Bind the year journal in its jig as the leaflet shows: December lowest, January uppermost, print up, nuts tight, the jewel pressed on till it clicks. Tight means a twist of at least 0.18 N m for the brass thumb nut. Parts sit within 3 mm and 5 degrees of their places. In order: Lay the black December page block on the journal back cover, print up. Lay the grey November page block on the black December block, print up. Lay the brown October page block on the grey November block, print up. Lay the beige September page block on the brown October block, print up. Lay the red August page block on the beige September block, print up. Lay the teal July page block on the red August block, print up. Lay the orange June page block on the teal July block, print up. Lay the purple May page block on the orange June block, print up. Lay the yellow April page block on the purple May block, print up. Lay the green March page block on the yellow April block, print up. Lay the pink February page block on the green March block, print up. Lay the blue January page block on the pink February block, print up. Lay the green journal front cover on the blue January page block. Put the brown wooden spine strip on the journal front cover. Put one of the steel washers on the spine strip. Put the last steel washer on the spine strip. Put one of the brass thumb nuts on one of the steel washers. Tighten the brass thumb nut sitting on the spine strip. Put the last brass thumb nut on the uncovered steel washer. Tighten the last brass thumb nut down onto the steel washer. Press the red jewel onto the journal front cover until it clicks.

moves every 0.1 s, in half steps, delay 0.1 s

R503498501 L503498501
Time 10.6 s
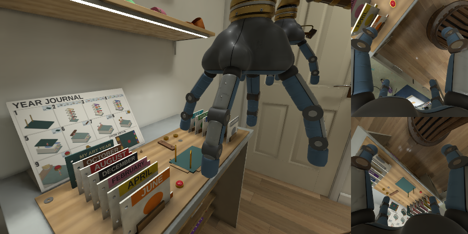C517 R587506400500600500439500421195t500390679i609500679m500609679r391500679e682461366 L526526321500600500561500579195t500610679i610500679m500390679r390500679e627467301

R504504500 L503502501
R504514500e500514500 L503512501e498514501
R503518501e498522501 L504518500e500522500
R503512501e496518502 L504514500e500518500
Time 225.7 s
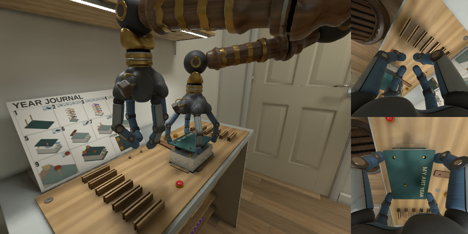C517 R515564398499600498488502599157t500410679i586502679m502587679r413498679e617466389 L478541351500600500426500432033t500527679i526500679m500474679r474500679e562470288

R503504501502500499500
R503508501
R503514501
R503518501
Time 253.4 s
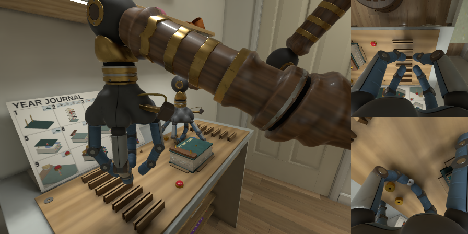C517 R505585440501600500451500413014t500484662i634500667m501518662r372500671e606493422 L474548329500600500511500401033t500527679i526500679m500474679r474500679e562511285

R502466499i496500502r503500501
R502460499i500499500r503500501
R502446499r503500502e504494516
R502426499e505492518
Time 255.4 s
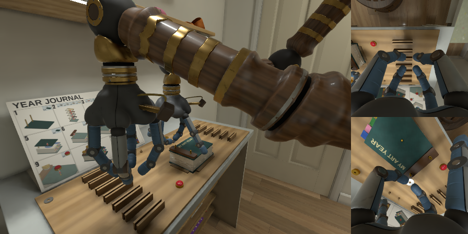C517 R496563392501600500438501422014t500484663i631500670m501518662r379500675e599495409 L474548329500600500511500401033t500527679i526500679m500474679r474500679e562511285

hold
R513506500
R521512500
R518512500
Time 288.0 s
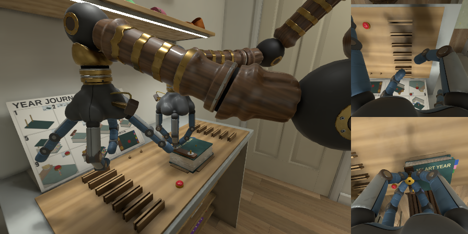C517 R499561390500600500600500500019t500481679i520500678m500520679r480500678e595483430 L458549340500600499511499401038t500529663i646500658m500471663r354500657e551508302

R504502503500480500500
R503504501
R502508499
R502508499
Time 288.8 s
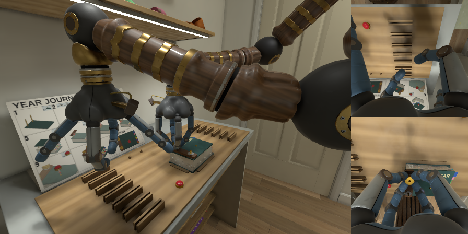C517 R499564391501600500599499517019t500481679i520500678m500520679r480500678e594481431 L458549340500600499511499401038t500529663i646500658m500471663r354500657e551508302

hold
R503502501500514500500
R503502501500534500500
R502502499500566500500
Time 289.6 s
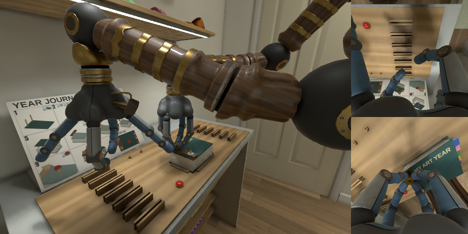C517 R499564391500600500582500443019t500481679i520500678m500520679r480500678e598488424 L458549340500600499511499401038t500529663i646500658m500471663r354500657e551508302

R502502499500608500500t500511494i484504491m498481490r516497491
R502502499500608500500
R504502498502610499500
R502502499502608499500
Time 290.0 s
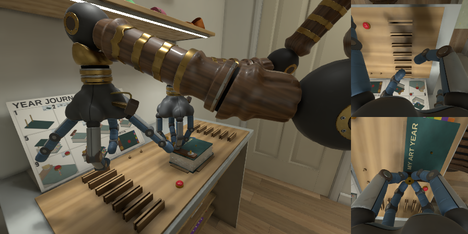C517 R499564391500600499514499401019t500481679i520500678m501520679r481500678e600494414 L458549340500600499511499401038t500529663i646500658m500471663r354500657e551508302

R502502499503606501500
R502502499501604502500
R502502499500604500500e501508477
R502500499500604500500
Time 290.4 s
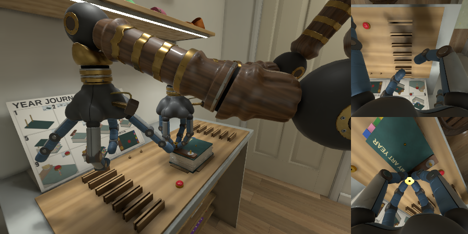C517 R499564391500600499439500421019t500481679i520500678m501520679r481500678e602498406 L458549340500600499511499401038t500529663i646500658m500471663r354500657e551508302

R502502499502604499500
R502502499500604500500
R502502499501604502500
R502502499501604502500
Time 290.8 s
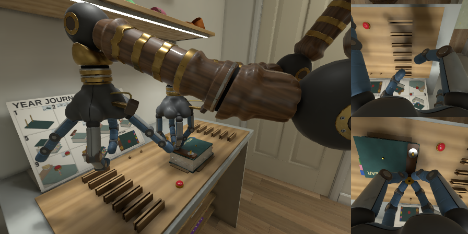C517 R499564391500600499401500487019t500480679i520500678m501519679r481500678e602499401 L458549340500600499511499401038t500529663i646500658m500471663r354500657e551508302

R503502501500602500500
R502502499500600500500i484502491m498483490
R502502499500600500500
R502500499500600500500
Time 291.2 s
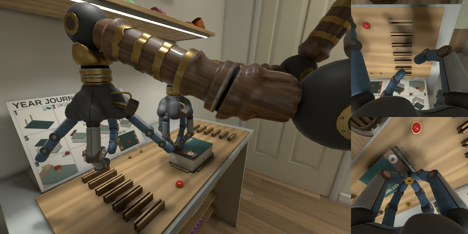C517 R499564391500600500419500559019t500480679i519501678m500519678r480499678e603501395 L458549340500600499511499401038t500529663i646500658m500471663r354500657e551508302

R502500499502600499500
R502502499503600501500e497500490
R503502501501598502500
R503500501501598502500
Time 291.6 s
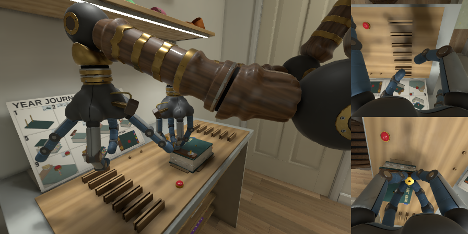C517 R499564391501600500482500598019t500481679i519500678m500519678r480499678e602501392 L458549340500600499511499401038t500529663i646500658m500471663r354500657e551508302

R503500501500600500500
R502502499500600500500
R502500499500598500500
R502500499501582502500
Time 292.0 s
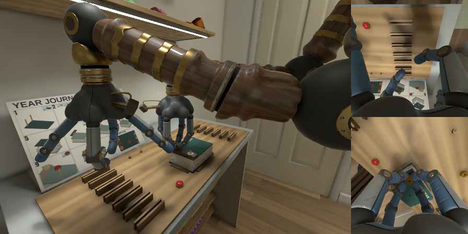C517 R499564391501600500554500584019t500481679i519501678m500520678r480500678e602502389 L458549340500600499511499401038t500529663i646500658m500471663r354500657e551508302

R502502499501544502500i485501491m498482490
hold
R503500501500500500500
hold
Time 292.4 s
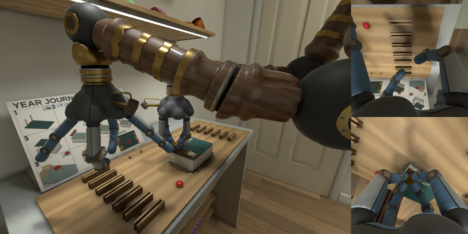C517 R499564391500600500576500565019t500481679i519500678m500520678r480500678e603502387 L458549340500600499511499401038t500529663i646500658m500471663r354500657e551508302

Rt500507496i491500495m499489494r510499495
R502500499500496500500t500501499i498500499m500498499r502500499
R502500499500492500500t500499500i501500500m500501500r499500500
R503502501500486500500t500499500i501500500m499501500r499500500
R503502501500470500500t500498500i501500500m499501500r498500500
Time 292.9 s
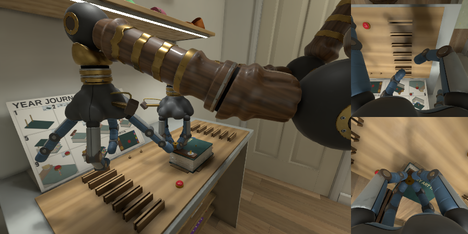C517 R499564391500600500574500568023t500479679i521501678m501522679r479500678e602502387 L458549340500600499511499401038t500529663i646500658m500471663r354500657e551508302

R503500501500436500500t500498500i502500500m500502500r498500500
R503498501500410500500t500497499i503500499m500503499r497500499
R503498501500402500500
R503498501498402501500t500498500i501500500r499500500e498496522
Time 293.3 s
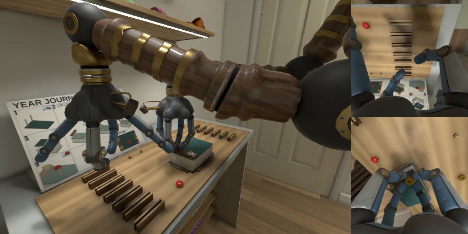C517 R499565391501600500530499595028t500476678i524501678m500524678r476500678e602502388 L458549340500600499511499401038t500529663i646500658m500471663r354500657e551508302

R503498501498402501500i501499501m500501501r499500501
R503498501500402500500
R504498498500402500500
R503498501500402500500
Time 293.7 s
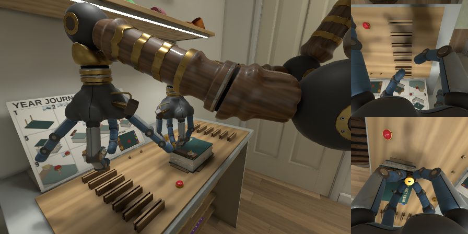C517 R499565391500600500457500590031t500475679i525500678m500526679r475500679e603501392 L458549340500600499511499401038t500529663i646500658m500471663r354500657e551508302

R503498501500402500500
R502498499499400498500e494490526
R503498501499400498500
R504498503498402501500
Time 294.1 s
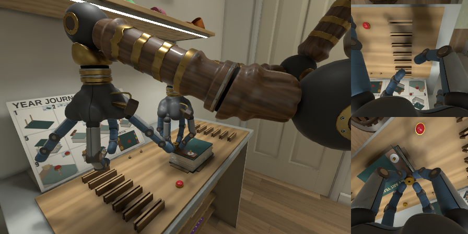C517 R499564391500600501407500536031t500475679i525500678m500526679r475500679e603501396 L458549340500600499511499401038t500529663i646500658m500471663r354500657e551508302

R503498501498402501500
R502498499500402500500
R502498499500400500500
R503498501499398498500e491486534
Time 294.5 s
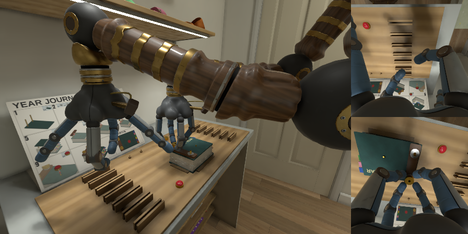C517 R499565391500600500408500462031t500475679i525500678m500526679r475500679e603500400 L458549340500600499511499401038t500529663i646500658m500471663r354500657e551508302

R503498501499396498500
R503498501500396500500
R504498500498398501500
R503496501498398501500
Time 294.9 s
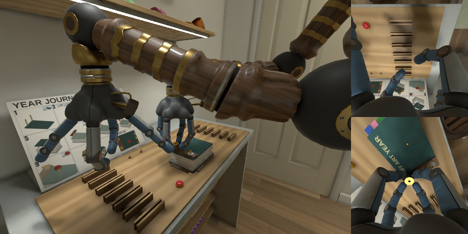C517 R499565391500600500462501407031t500475679i525500678m500526679r475500679e602497407 L458549340500600499511499401038t500529663i646500658m500471663r354500657e551508302

R503498501500398500500e488478541
R503498501500398500500
R503498501499396498500
R502498499497394499500
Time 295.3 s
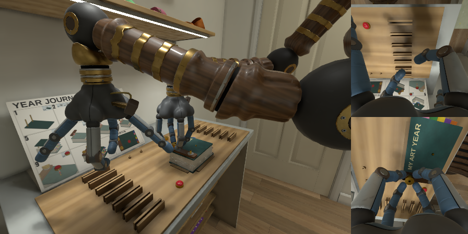C517 R499564391500600500539500408031t500475679i525500678m500525679r475500679e600493415 L458549340500600499511499401038t500529663i646500658m500471663r354500657e551508302

R503498501498392501500
R503498501498392501500
R503496501500392500500
R502496499500392500500
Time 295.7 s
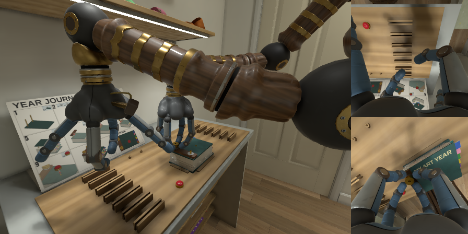C517 R499565391500600500594500466031t500475679i525500678m500525679r475500679e598488424 L458549340500600499511499401038t500529663i646500658m500471663r354500657e551508302

R503498501497414499500
R503498501497458499500
hold
R502498499500500500500
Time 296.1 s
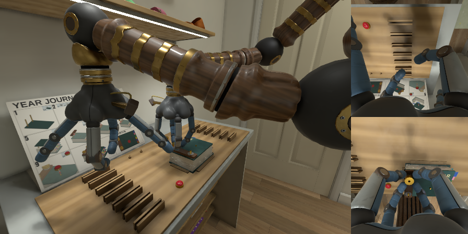C517 R499564391501600500599499516031t500475679i525500678m500525679r475500679e595482430 L458549340500600499511499401038t500529663i646500658m500471663r354500657e551508302

hold
Rt500504500i496500500m500494499r504500500
hold
R503498501498502501500t500504500i496500500m500495500r505500500
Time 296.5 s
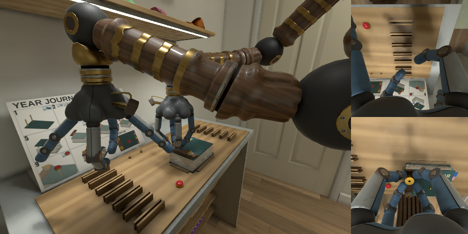C517 R499564391501600500599499516026t500477679i523500679m500523679r477500679e594482430 L458549340500600499511499401038t500529663i646500658m500471663r354500657e551508302

Rt500504500i496500500m500501500r505500500
R504500498500504500500t500499500i495500500m500501500r500500499
R504500498t500502499i497500499m500495498r504500498
R502500499500504500500t500507496i491500494m500488495r511500494
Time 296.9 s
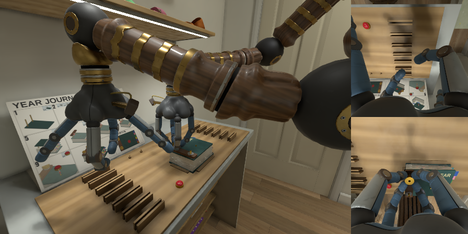C517 R499564391501600500599499514024t500478679i521500680m500522679r478500679e595482430 L458549340500600499511499401038t500529663i646500658m500471663r354500657e551508302

R502500499500506500500t500511494i485501491m500483492r516500492
R503500501501514502500t500508496i488501494m500487494r513500494
R503498501501530502500i488501494
R502498499500554500500
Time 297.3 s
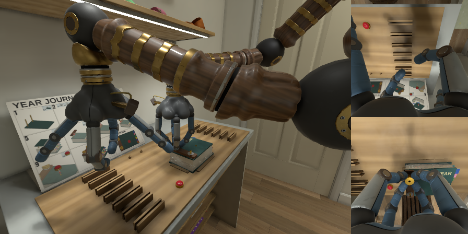C517 R499564391500600500600500505021t500480678i520500678m500520679r480500679e595483429 L458549340500600499511499401038t500529663i646500658m500471663r354500657e551508302

R502498499500582500500t500508496m500487493r513499493
R502498499500600500500t500510495i485500492m500484492r515499492
R502498499502606499500t500511494i483500490m500482490r517499490
R502498499503606501500r517500491
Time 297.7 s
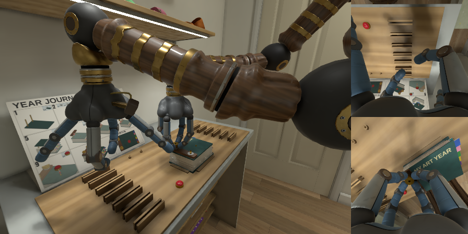C517 R499564391501600499588499453020t500480678i520500678m500520679r480500679e598488423 L458549340500600499511499401038t500529663i646500658m500471663r354500657e551508302

R503498501503606501500i483501490
R503498501503606501500
R502498499502606499500e504516469
R502498499500606500500
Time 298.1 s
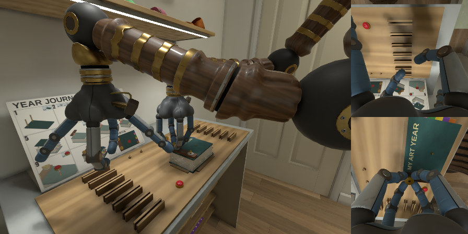C517 R499565391501600500517500401020t500480678i520500678m500520679r480500678e600494414 L458549340500600499511499401038t500529663i646500658m500471663r354500657e551508302

R502498499501604502500
R502498499503602501500
R502498499502602499500
R502498499500602500500
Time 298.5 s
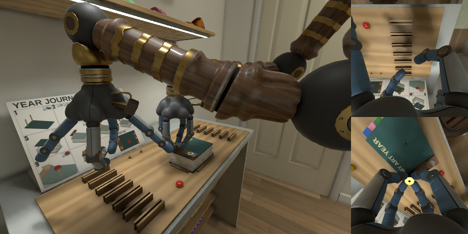C517 R499565391500600500441500419020t500480678i520500678m500520678r480499678e602498406 L458549340500600499511499401038t500529663i646500658m500471663r354500657e551508302

R503498501500600500500
R503498501500600500500
R502498499502602499500e498502483
R502498499503602501500
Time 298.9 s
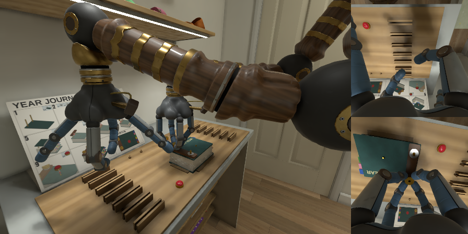C517 R499565391501600499401500483020t500480678i520500678m500519678r480499678e602500400 L458549340500600499511499401038t500529663i646500658m500471663r354500657e551508302

R503498501501600502500i484499491
R503498501500600500500
R502498499500602500500
R502498499500600500500
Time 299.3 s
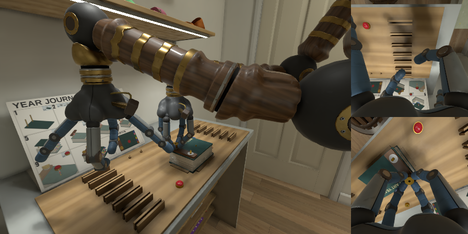C517 R499565391501600500418501557020t500480678i520500678m499519678r480499678e602501396 L458549340500600499511499401038t500529663i646500658m500471663r354500657e551508302

R504498498501598502500
R504498498501596502500
R503498501500596500500
R503498501500596500500e496498493
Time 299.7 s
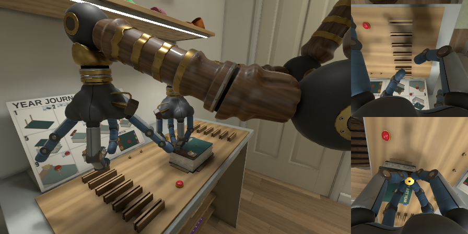C517 R499565391500600500479500598020t500480678i520500678m499519678r480499678e603502391 L458549340500600499511499401038t500529663i646500658m500471663r354500657e551508302

R502498499501598502500
R502498499501598502500
R502498499500596500500
R502498499500596500500
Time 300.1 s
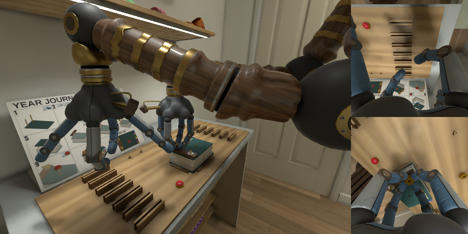C517 R499565391500600500551500586020t500480678i520500678m499519678r480499678e603502389 L458549340500600499511499401038t500529663i646500658m500471663r354500657e551508302

R502498499501596502500i484498491m502483491
R502498499503596501500
R502498499500576500500
R502498499500536500500
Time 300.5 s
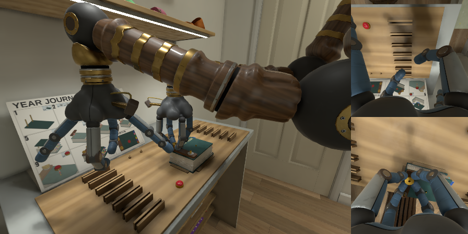C517 R499565391501600500595499532020t500480678i520499678m500520678r480499678e603502385 L458549340500600499511499401038t500529663i646500658m500471663r354500657e551508302

hold
hold
Rt500508496i487499493m501487493r512501494
R503498501500494500500t500503499i496500498m500495498r504500498
R503498501500488500500t500499500i501500500m500501500r499500500
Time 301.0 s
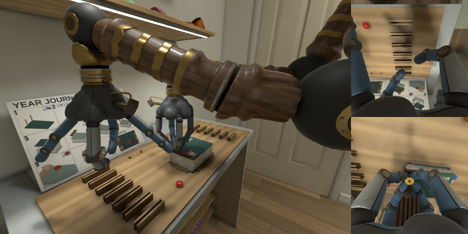C517 R499565391501600500597499523020t500480678i520499678m500520678r480499678e602502385 L458549340500600499511499401038t500529663i646500658m500471663r354500657e551508302

R502498499501478502500t500499500i501500500m500501500r499500500
R502498499501448502500t500498500i501499500m501502500r498500500
R503498501500418500500t500497500i502499500m501502500r498500500
R503498501500404500500t500498500r498500500e496494522
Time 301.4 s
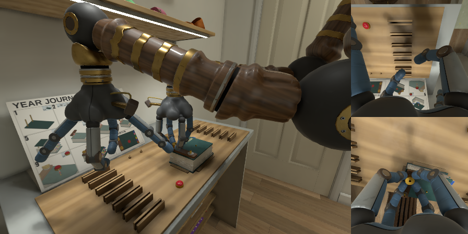C517 R499565391500600500590500544024t500478679i522500679m500522679r479499679e603502385 L458549340500600499511499401038t500529663i646500658m500471663r354500657e551508302

R503500501500400500500
R503498501497400499500
R503498501497402499500i501501500m500501500r498501500
R503498501500402500500t500499500
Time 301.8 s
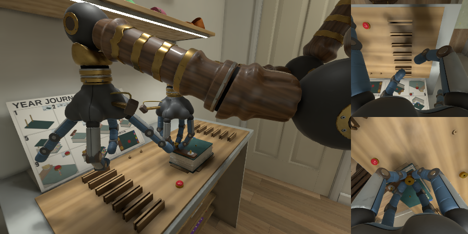C517 R499565391500600500535500594027t500476679i524499679m501523679r477499679e603502389 L458549340500600499511499401038t500529663i646500658m500471663r354500657e551507302

R504500500500402500500i501501500m499501500
R503498501498402501500t500499500
R503498501498400501500
R503498501500400500500i501500500m500501500
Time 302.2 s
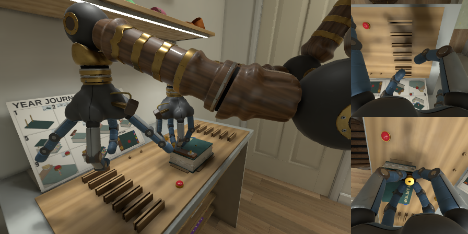C517 R499565391500600500462500593029t500475679i524500679m500524679r475500679e603501392 L458549340500600499511499401038t500529663i646500658m500471663r354500657e551507302

R503498501500402500500
R502498499500402500500e492492527
R502498499500402500500
R503498501499402498500
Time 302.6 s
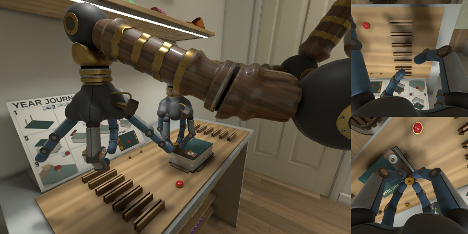C517 R499565391500600500409500541030t500475679i525500679m500525679r475500679e603501396 L458549340500600499511499401038t500529663i646500658m500471663r354500657e551508302

R503498501499400498500
R503498501500398500500
R503498501498398501500
R504498498498398501500
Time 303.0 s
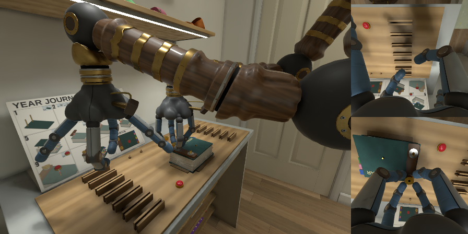C517 R498565391500600501406500466030t500475679i525500679m500525679r475500679e602499401 L458549340500600499511499401038t500529663i646500658m500471663r354500657e551508302

R503498501500398500500
R503498501500396500500e489484538
R503498501499396498500
R503498501500398500500
